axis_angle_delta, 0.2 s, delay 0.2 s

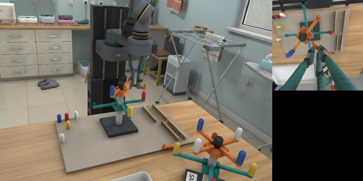R 516 -73 1074, 0 1 -100, -62 78 0, 18. Base. Camera 1320 -473 1467, -81 40 -43, 41 91 9

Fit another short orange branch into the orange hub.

position: -1.1 -1.9 0.1; rotation: 0.05 0.13 0.99 6.1; gripper: 1.0
base: 0.0 0.0 0.0
